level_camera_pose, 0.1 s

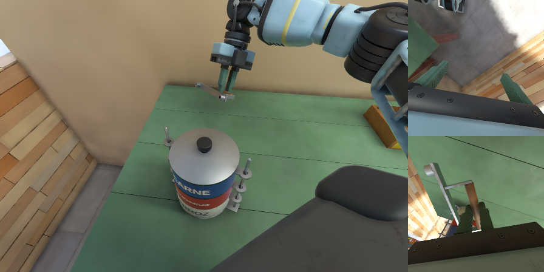R 60 301 456, -21 89 -42, 90 34 27, 15. L -419 150 -101, 0 100 0, -87 0 -49, 110. Base. Head -29 47. Camera 439, 0 74 68, 100 0 0
R515575364479589458590534527015 L395538225500600500413500451110 B500500500 E500500

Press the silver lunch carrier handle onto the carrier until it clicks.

R514570358475583450595531503000
